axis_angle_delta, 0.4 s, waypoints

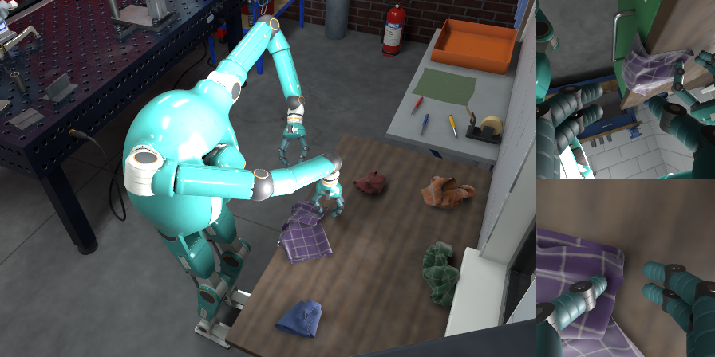R 437 169 804, 1 -1 -100, 98 21 1, 33, tips 0 -27 146, 12 24 146, -12 24 147. L 247 296 876, 27 -75 -61, 94 7 33, 43, tips 0 31 146, 12 -29 147, -12 -29 147. Base. Camera 769 -917 2078, -33 63 -70, 90 43 -4

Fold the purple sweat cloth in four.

right position: -1.6 -0.9 7.1; rotation: 0.03 0.08 1.00 0.6; gripper: 3.2; thumb: 0.0 0.1 0.0; index: 0.0 0.1 0.0; middle: 0.0 0.0 0.0
left position: 0.0 0.0 0.0; gripper: 4.3; thumb: 0.0 0.0 0.0; index: 0.0 0.0 0.0; middle: 0.0 0.1 0.0
base: 0.0 0.0 0.0
